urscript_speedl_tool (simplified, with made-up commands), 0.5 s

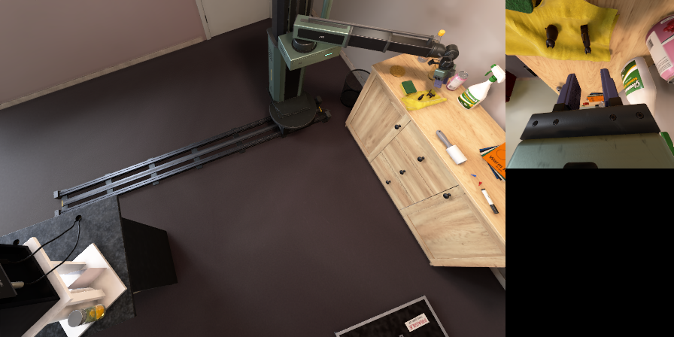R 1017 1224 992, 21 92 -33, 85 0 53, 35. Base. Camera 2144, -8 93 37, 100 8 0

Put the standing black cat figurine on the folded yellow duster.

halt
